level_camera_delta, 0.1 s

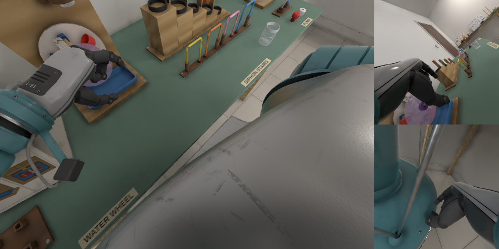R 101 839 37, 1 95 -31, -100 0 -3, 26, tips 15 18 124, 15 75 126, 6 44 74. L -154 215 190, 17 79 58, -31 60 -73, 37, tips 15 -11 125, 15 -83 126, 7 -44 74. Base. Head -45 68. Camera 1134, 0 93 37, 100 0 0

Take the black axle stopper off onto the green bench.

R505501506500502500499t500500500i500500500m500500499 L500500500500500500499t500500500i501500500m500500499 B500500500
